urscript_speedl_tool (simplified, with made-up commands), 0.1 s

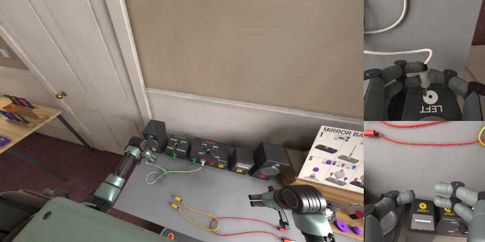R 351 639 136, 0 98 17, -100 0 1, 26, tips 0 -22 129, 12 21 130, -12 21 130. L -219 766 409, 6 99 14, -92 0 38, 6, tips 0 13 129, 12 -10 131, -12 -11 131. Base. Camera 815, 0 70 71, 100 0 0

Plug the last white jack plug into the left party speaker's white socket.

right: speedl(in_tool([0.000, 0.000, 0.000, 0.00, 0.00, 0.00]), a=5)
right: rq_move(202)
right: set_thumb([0.000, 0.000, 0.000])
right: set_index([0.000, 0.000, 0.000])
right: set_middle([0.000, 0.000, 0.000])
left: speedl(in_tool([-0.041, 0.022, 0.053, -0.02, 0.05, -0.05]), a=5)
left: rq_move(255)
left: set_thumb([0.000, 0.000, 0.000])
left: set_index([0.000, 0.000, 0.000])
left: set_middle([0.000, 0.000, 0.000])
set_base([0.000, 0.000, 0.00])
